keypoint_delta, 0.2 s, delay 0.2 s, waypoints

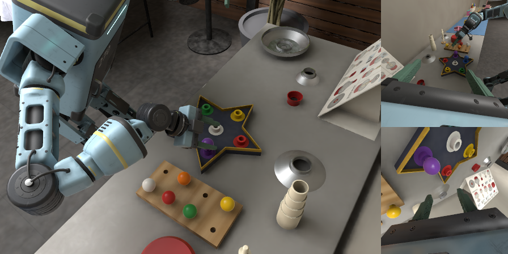R 15 700 560, 72 66 19, 18 -45 88, 60. L 141 509 984, -11 35 -93, -92 32 23, 110. Base. Camera 838, -6 76 65, 100 8 0

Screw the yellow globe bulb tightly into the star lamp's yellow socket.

R506497471523481489483516514 L500500500 B499500500
